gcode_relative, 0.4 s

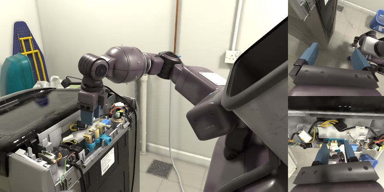R 747 -82 104, 14 3 -99, 21 -98 0, 44. L 501 276 64, 23 -74 -63, -97 -25 -6, 94. Camera 321 457 448, 37 -85 -37, -92 -40 1

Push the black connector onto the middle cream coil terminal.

T1 G91 G1 X24.3 Y-6.4 Z-11.4 A-1.4 B8.8 C-10.7 S43.7
